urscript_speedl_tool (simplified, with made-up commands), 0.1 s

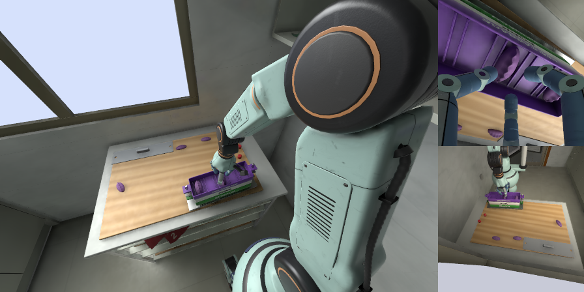R 9 580 333, -10 99 -2, -93 -10 -34, 38, tips 0 -27 147, 23 13 147, -23 13 146. Base. Camera 1552, 0 76 65, 100 0 0

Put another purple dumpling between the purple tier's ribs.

speedl(in_tool([0.000, 0.000, 0.000, 0.00, 0.00, 0.00]), a=5)
rq_move(186)
set_thumb([0.000, 0.000, 0.000])
set_index([0.000, 0.000, 0.000])
set_middle([0.000, 0.000, 0.000])
set_base([0.000, 0.000, 0.00])
